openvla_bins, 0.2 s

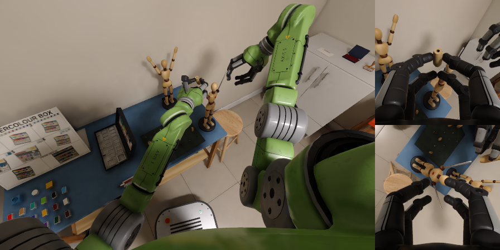R 196 -201 639, -45 39 80, -86 -42 -28, 24, tips 18 -20 146, 18 20 147, -18 20 147, -18 -20 147. L 43 -169 633, 31 -63 71, 94 9 -33, 13, tips 19 15 146, 18 -14 146, -18 -8 144, -18 8 144. Base. Head -13 57. Camera 1591, 0 -54 -84

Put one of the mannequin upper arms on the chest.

128 128 128 128 128 128 49 128 128 128 128 128 128 128 128 128 128 128 128 133 129 127 128 128 128 0 128 128 128 128 128 128 128 128 128 128 128 128 128 128 128 128 128
